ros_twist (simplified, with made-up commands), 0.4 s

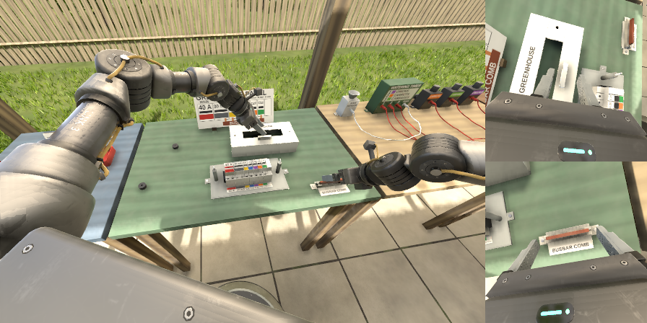R 586 -214 938, 50 23 -84, 42 -91 0, 110. L 715 108 987, 24 -59 -77, -92 -38 0, 45. Base. Head 16 49. Camera 125 22 1454, 63 18 -75, 28 -96 0

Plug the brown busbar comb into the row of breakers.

right_twist: {linear: {x: 0.005, y: 0.005, z: -0.024}, angular: {x: -0.03, y: 0.02, z: -0.02}}
right_gripper: {position: 0.110}
left_twist: {linear: {x: 0.000, y: 0.000, z: 0.000}, angular: {x: 0.00, y: 0.00, z: 0.00}}
left_gripper: {position: 0.045}
cmd_vel: {linear: {x: 0.000, y: 0.000}, angular: {z: 0.000}}
head: {pan: 0.00, tilt: 0.00}
